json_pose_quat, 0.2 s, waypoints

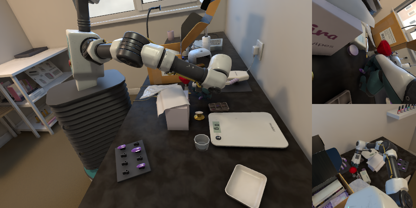R 443 -540 756, 27 5 -96, -15 99 0, 6, tips 18 32 106, 18 62 107, 6 43 74, -10 41 66, -22 39 60. Base. Camera -16 -1055 1195, 32 77 -55, 87 -47 -16
{"arm": {"position": [0.443, -0.540, 0.756], "rotation": [0.140, -0.076, 0.987, 0.013], "gripper": 0.006, "thumb": [0.018, 0.032, 0.106], "index": [0.018, 0.062, 0.107], "middle": [0.006, 0.043, 0.074], "ring": [-0.010, 0.041, 0.066], "little": [-0.022, 0.039, 0.060]}, "base": [0.000, 0.000, 0.000]}

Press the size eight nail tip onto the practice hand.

{"arm": {"index": [0.019, 0.062, 0.108], "middle": [0.006, 0.043, 0.073]}}
